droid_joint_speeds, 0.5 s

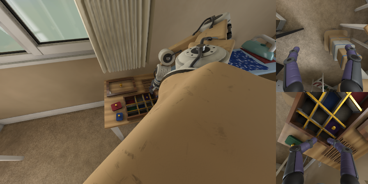R joints 69 97 -108 132 -54 -25 126, 158 -459 92, 6 -1 -100, 99 -16 6, 28, tips 0 -22 146, 0 22 147. L joints 125 44 -107 122 -84 24 -105, 330 290 320, 0 0 -100, 0 -100 0, 126, tips 0 75 146, 0 -74 147. Torso joints 556. Base. Head -58 54. Camera 56 -63 656, 31 -50 -81, -85 -53 0

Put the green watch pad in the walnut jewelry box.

[-0.03, 0.58, -0.81, -0.13, 0.93, -0.01, -0.84, 0.78, 0.000, 0.000, 0.000, 0.000, 0.000, 0.000, 0.00, -0.01, 0.00, -0.02, 0.00, 0.00, -0.01, 0.00, 0.000, 0.000, 0.000, 0.000, 0.000, 0.000, -0.001, 0.000, 0.000, 0.000, 0.00, 0.00]
